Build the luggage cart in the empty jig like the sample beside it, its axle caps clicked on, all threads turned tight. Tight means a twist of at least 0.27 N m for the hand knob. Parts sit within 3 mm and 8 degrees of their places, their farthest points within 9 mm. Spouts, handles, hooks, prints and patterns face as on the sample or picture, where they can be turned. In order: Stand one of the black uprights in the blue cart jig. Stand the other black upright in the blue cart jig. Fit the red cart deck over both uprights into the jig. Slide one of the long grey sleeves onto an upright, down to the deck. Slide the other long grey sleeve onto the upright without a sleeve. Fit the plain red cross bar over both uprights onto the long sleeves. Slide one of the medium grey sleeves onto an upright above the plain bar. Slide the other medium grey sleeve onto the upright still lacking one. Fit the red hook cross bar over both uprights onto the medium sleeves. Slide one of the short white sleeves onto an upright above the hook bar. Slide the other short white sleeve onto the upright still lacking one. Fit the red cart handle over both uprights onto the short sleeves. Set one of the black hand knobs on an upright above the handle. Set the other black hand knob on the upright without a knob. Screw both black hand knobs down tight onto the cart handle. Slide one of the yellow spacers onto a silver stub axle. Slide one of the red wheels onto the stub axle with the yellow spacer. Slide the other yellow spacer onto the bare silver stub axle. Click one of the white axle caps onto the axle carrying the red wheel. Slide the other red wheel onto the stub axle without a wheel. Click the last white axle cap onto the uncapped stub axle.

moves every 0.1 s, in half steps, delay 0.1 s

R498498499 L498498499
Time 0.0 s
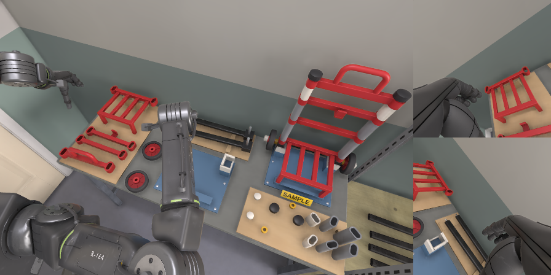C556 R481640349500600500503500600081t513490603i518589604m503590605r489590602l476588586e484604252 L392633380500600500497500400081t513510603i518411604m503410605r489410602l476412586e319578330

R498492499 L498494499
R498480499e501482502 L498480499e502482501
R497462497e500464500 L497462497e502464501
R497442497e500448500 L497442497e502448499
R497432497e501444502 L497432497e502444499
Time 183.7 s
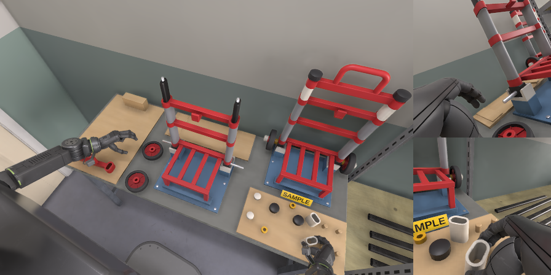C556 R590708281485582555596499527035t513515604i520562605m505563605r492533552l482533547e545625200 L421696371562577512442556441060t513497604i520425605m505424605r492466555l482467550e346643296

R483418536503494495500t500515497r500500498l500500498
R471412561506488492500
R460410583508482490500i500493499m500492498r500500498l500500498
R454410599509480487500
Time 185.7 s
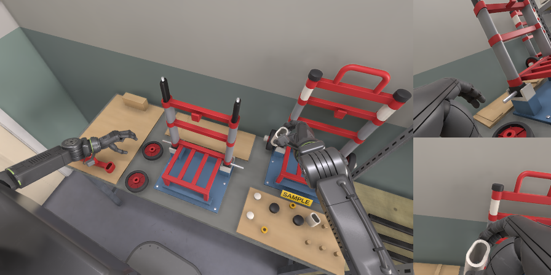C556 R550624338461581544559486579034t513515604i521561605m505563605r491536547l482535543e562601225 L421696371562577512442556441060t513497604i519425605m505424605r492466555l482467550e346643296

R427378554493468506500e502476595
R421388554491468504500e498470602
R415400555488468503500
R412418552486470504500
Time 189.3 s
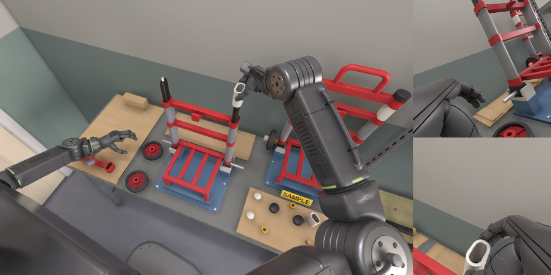C556 R523606355452587514529500596034t514515604i520562606m505562605r491536547l482535543e557595258 L420696371562577512442556441060t513497604i519425605m505424605r492466555l482467550e346643296

R499566496
R501574498e499530488
R499570498t499515497e500524485
R499558498e498522492
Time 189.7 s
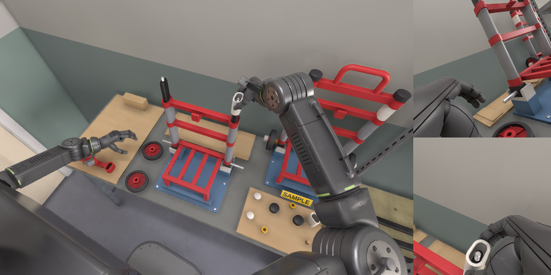C556 R523617355452587514529500596034t514515604i520562606m505562605r491536547l482535543e557601256 L420696371562577512442556441060t513497604i520425605m505424605r492466555l482467550e346643296

R499542496e498516494
R499528496
R501516496
hold
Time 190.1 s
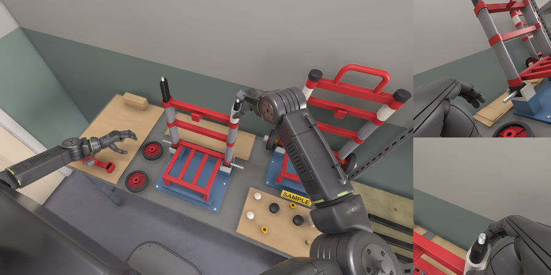C556 R523624355452587514529500596034t512515604i520561606m505563605r491536547l482535543e557602255 L420696371562577512442556441060t513497604i519425605m505424605r492466555l482467550e346643296

R501502498
R499502498
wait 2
R501500498t500508499i500497499m500496499
R503500497t499500500i500499500m500499500
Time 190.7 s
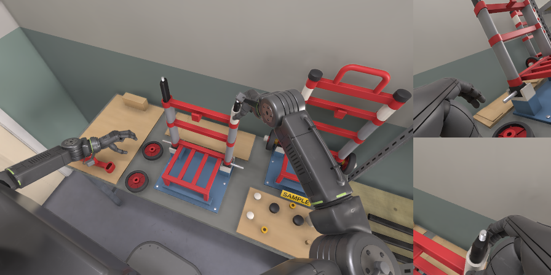C556 R523625355452587514529500596035t512515604i520562605m505563605r491536547l482535543e557603255 L420696371563577512442556441060t513497604i519425605m505424605r492466555l482467550e346643296

Rt500499500i500501500m500501500
Rt500499500i499502500m500502500
Rt500499500i499502500m500502500
Rt500498500i500503500m500503500
Rt500492500i500510500m500508500r500500502l500498502
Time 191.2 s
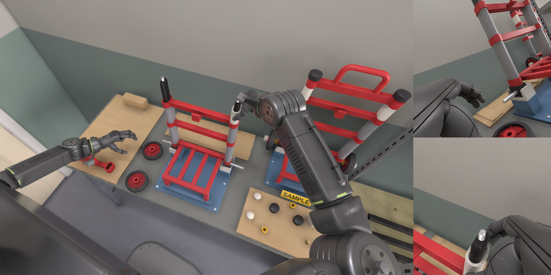C556 R523625355452587514529500596040t512512605i519564606m505565606r491536547l482535543e557603255 L420696371562577512442556441060t513497604i520425605m505424605r492466555l482467550e346643296

Rr500499503l500499502
Rt500495500i500506500r500498506l501498504
R501498498t500499500i500501500l500500503
R511494495r500500503l500500502
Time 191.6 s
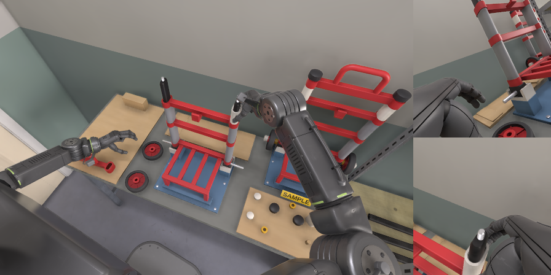C556 R523625355452587514529500596054t512506605i520573606m505572606r491535550l482534545e557603255 L420696371562577512442556441060t513497604i519425605m505424605r492466555l482467550e346643296

R524488490498500501500r500500502l500500501
R538482486l501500501
R547480481498502499500r500500502l501500501
R548488477499506498500l500500501
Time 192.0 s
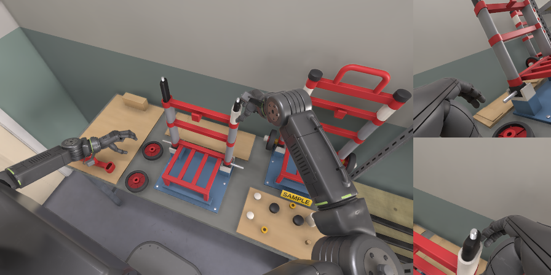C556 R526624354452587513529501596054t512506605i520573606m505573605r491534554l482533548e557602253 L420696371562577512442556441060t513497604i520425605m505424605r492466555l482467550e346643296

R544500472502514499500l500500501
R540520463506524498500
R536534455508534500500
R532548448510540499500
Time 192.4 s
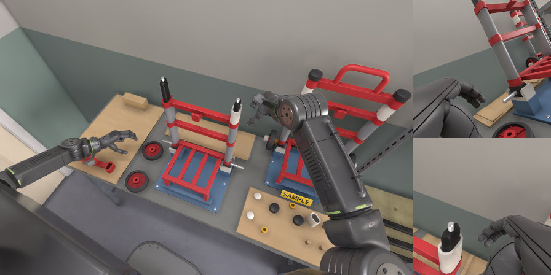C556 R534624350454587518537500593054t512506605i520573606m505573605r491534555l482534549e560602245 L420696371563577512442556441060t513497604i519425605m505424605r492466555l482467550e346643296

R527554445512546499500
R525558446512548499500
R523558446512548499500
R523560446512548499500
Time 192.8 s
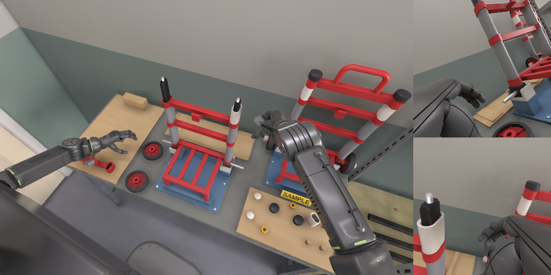C556 R540633342461585535559494581054t512506605i520573606m505573605r491534555l482534549e561605233 L421696371563577512442556441060t513497604i519425605m505424605r492466555l482467550e346643296

R521560447512548499500
R524560448513548501500
R524560450513548501500
R528560451513548501500e487526468
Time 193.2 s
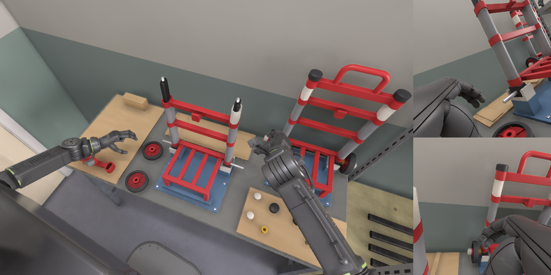C556 R544643334473583549578489562054t512506605i520573606m505573605r491534555l482534549e559609224 L421696371562577512442556441060t513497604i519425605m505424605r492466555l482467550e346643296

R529562453513550501500e487528474
R531562454513550501500
R532562458511550503500
R535562460511550503500
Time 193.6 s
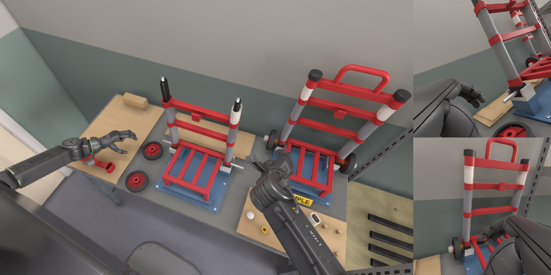C556 R549653327487579560592487538054t512506605i520573606m505573605r491534555l482534549e557614220 L421696371562577512442556441060t513497604i520425605m505424605r492466555l482467550e346643296

R535564460509550504500
R539564461509550504500
R539562461510548506500
R542562462510548506500
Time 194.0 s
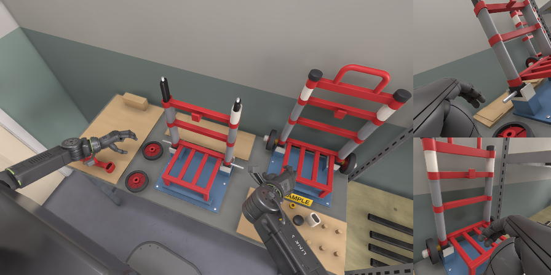C556 R556663321502575566599488510054t512506605i520573606m505573605r491534555l482534549e554621219 L421696371562577512442556441060t513497604i520425605m505424605r492466555l482467550e346643296

R540560463510548506500
R540560463509550504500
R539558461507550504500e461558502
R541556458505550505500e452568498
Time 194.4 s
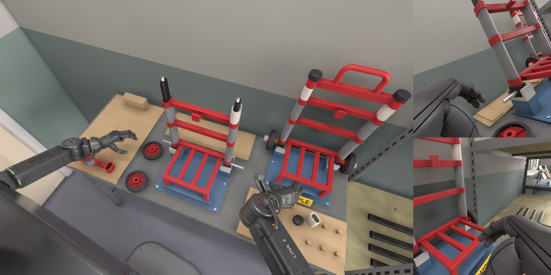C556 R562671316516572568599491487054t512506605i520573606m505573605r491534555l482534549e551625219 L421696371562577512442556441060t513497604i519425605m505424605r492466555l482467550e346643296

R543554458505550505500e434582493
R542552456505550505500e407598491
R544552453503552505500e387606497
R544550447502552506500e376602508
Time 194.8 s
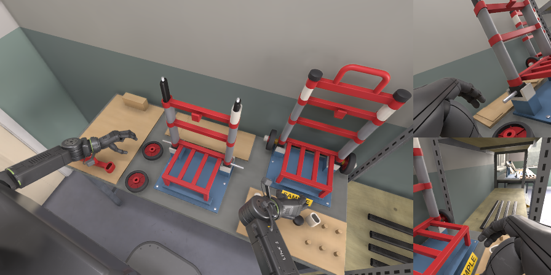C556 R569680310532570564592495460054t512506605i520573606m505573605r491534555l482534549e542637219 L421696371562577512442556441060t513497604i519425605m505424605r492466555l482467550e346643296

R545550445500552506500e381586521
R545550445499552504500e396568536
R548552448499552504500e416552549
R552556455499548504500e432538563
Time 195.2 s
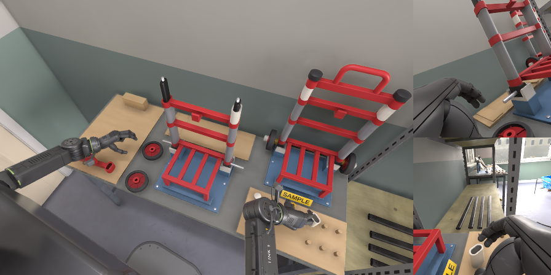C556 R578689301547571552575498434054t512506605i520573606m505573605r491534555l482534549e520654222 L420696371562577512442556441060t513497604i519425605m505424605r492466555l482467550e346643296

R555558465499544504500e445526574
R555560479499536504500e456516584
R549558491499528504500e469508587
R540548502e482502573
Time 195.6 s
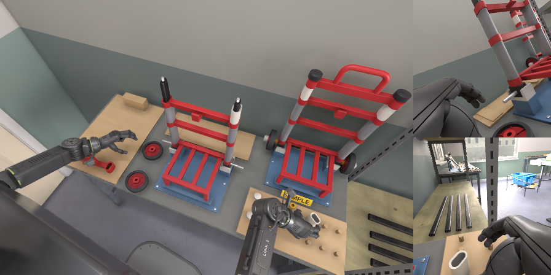C556 R588699295556573539557500418054t512506605i520573606m505573605r491534555l482534549e512657234 L420696371562577512442556441060t513497604i519425605m505424605r492466555l482467550e346643296

R529534507e492498556
R516518506500502500500
hold
hold
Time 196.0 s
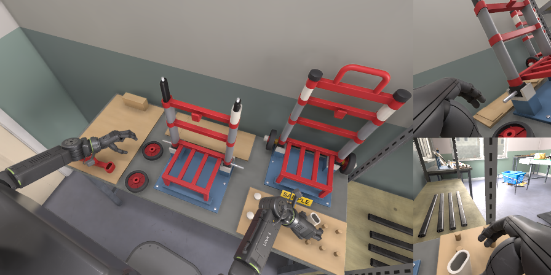C556 R592705296557574535553500415054t512506605i520573606m505573605r491534555l482534549e511657241 L420696371562577512442556441060t513497604i520425605m505424605r492466555l482467550e346643296

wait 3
R500500500
R501500502
hold
hold
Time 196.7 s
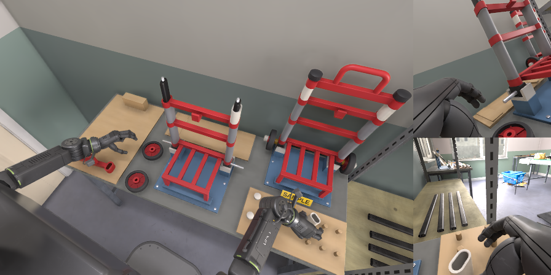C556 R592705296557574535553500415054t512506605i520573606m505573605r491534555l482534549e511657241 L420696371562577512442556441060t513497604i519425605m505424605r492466555l482467550e346643296

hold
hold
R506504500
R511512503
R519520508
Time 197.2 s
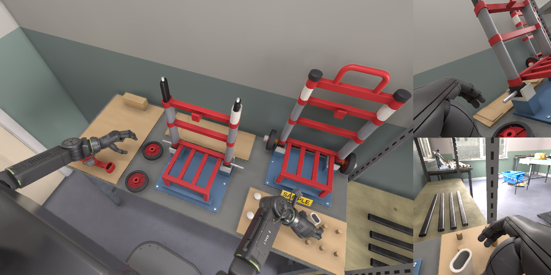C556 R593706296557574535553500415054t512506605i520573606m505573605r491534555l482534549e512657242 L420696371563577512442556441060t513497604i519425605m505424605r492466555l482467550e346643296

R521526511500498500500
R521528511
R521526511
R517522508
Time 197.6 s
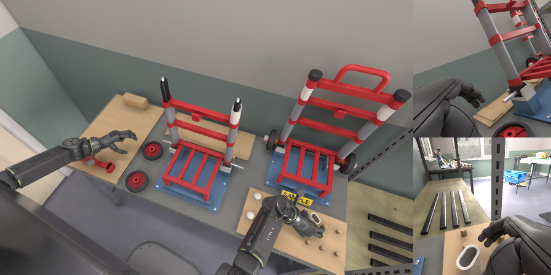C556 R596710299557574536553500415054t512506605i520573606m505573605r491534555l482534549e515655247 L420696371562577512442556441060t513497604i519425605m505424605r492466555l482467550e346643296

R512516505
R507510502
hold
hold
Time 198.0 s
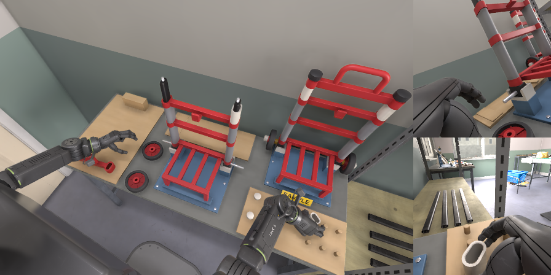C556 R598712299557574536553500415054t512506605i520573606m505573605r491534555l482534549e516653249 L420696371562577512442556441060t513497604i519425605m505424605r492466555l482467550e346643296

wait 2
Rt500505500i500497500m500495500l501499501
R502500499
Ri500497500m500495500
R502500499t500504500i500496500m500495500
Rt500504500i500496500m500495500
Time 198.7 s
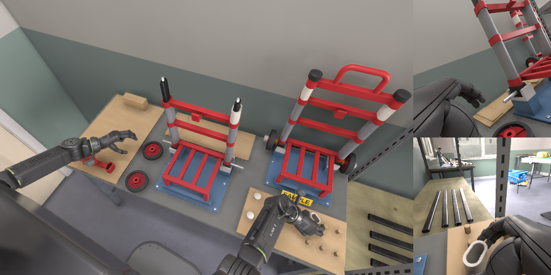C556 R598713300557574536553500415046t512510605i520570606m505568606r491534555l482533550e517653250 L420696371562577512442556441060t513497604i519425605m505424605r492466555l482467550e346643296

Rt500504500i500496500m500495500
Rt500504500i500495500m500495500
Rt500499500i500495500m500499500
Ri500494500
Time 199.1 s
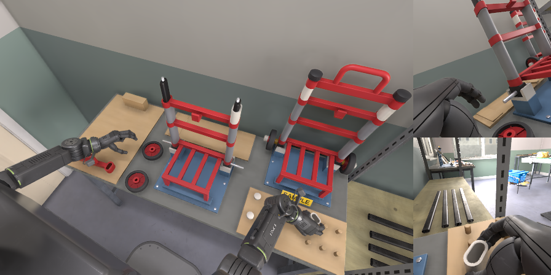C556 R598713300557574536553500415038t513513605i520564606m505563606r491534555l482533550e517653250 L420696371562577512442556441060t513497604i519425605m505424605r492466555l482467550e346643296

Ri500494500
R499492498t500502500i500498500m500498500 L496496493t500494500i500506500m500506500
R499480498t501508499i500498499m500496499l500500499 L488490487499500502500t500488500i500512500m500511500
R499464498t501510499r500500497l500500498 L474480472497500503500t500488500i500513500m500512500
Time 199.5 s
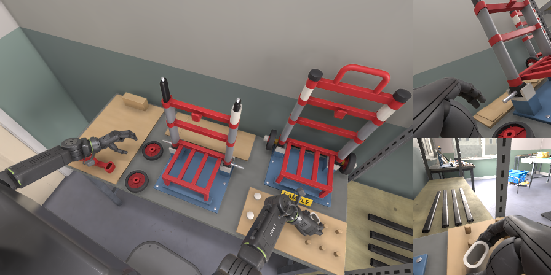C556 R598712300557574536553500415038t512511605i520560606m505563606r491534555l482533550e517653250 L420696371562577512442556441058t513496604i519426605m505426605r492466555l482467550e346643296

R498450499i500498499m500496499 L460466457493502506500t500493500i500504500
R491438504502494499500t500509499i500496499m500495498l501500498 L442454439490502509500t500496500i500502500m500502500r500500499
R481430513502484499500t500510498m500494498r500500498l501501498 L430442423486504510500t500501500i500502500m500501500r500501500
R467420525504472499500r500500498 L419438414485502512500t500497500i500504500m500503500e416400448
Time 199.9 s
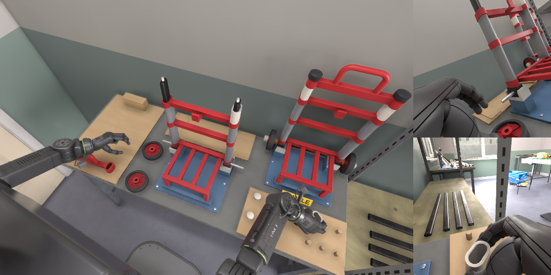C556 R598704300557574537555500416035t513514605i520560605m505562605r491534553l482533548e515655245 L413691363559580509440551439036t513485605i520436605m505437605r492466555l482467550e335633291

R455410535503462497500t500513498i499494499m500493498r500500498l500500498 L411436412483500513500t500495499i500502500e424398433
R447402543503456497500t501514498m500492498r500500498l500500498 L404444420481492513500t500498500i500501500m500501500e438404423
R442398546503452497500t501515498i499493499m500491498r500500498e496508447 L399454431479486514500t500497500i500502500m500501500e455418417
R436398548503450497500r500501498l500501498e504504451 L396470451477476514500t500491498i500505499m500504499r500499498l500500499e470432419
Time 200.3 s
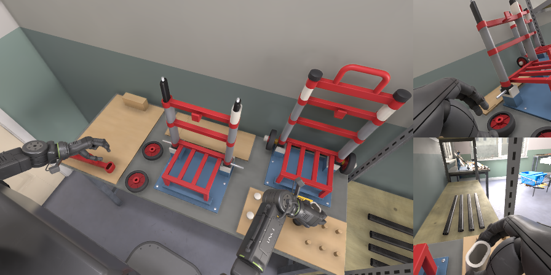C556 R590690306549573549570501429034t513514604i520559605m505562605r492534550l482533545e512657237 L399682350554584502438541433030t513482604i519439605m505439605r492467555l482467550e324618280

R432400549504448499500t501515497r500501498 L393484472477468514500t500498500i500501500m500501500r500499500l501500500e482446430
R428400548506448498500t501516497 L394496499475464517500t500502500i500499500l500500501e489462451
R423402545506448498500 L399502525476462521500t500505501m500498501r500500501l500500501e493476475
R416402543506448498500 L406502552476464525500e493482512
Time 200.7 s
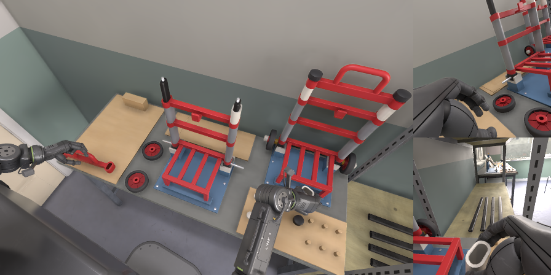C556 R581676314536572560585501448034t513514604i520559605m505562606r492535548l482534544e513657232 L384679345548588499446528421025t513479604i520441605m505441605r492466555l482467550e322611271

R412406542504448499500m500491497r500501499l500501499 L415502578474468527500e489480553
R409406540504446499500 L427506594474472527500e492486579
R407406539504446499500 L441514596476476527500e500500587
R402406538504446499500 L456528584479480524500e510520576
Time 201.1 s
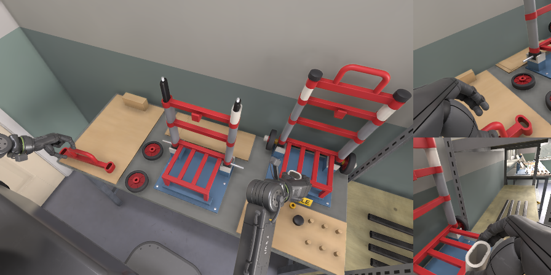C556 R564659322515570570597501478034t513514604i520559605m505562605r492536547l482535543e517656228 L369680357535593492459507409029t513482604i520440605m505440605r492466555l482467550e320609280

R400406537504448501500 L473544561485484521500e516532560
R405412531504452501500 L485548537e517538541
R413420529504456501500e594446504 L496540518496494509500e514532521
R424432524504462499500e639408492 L502528506e512526507
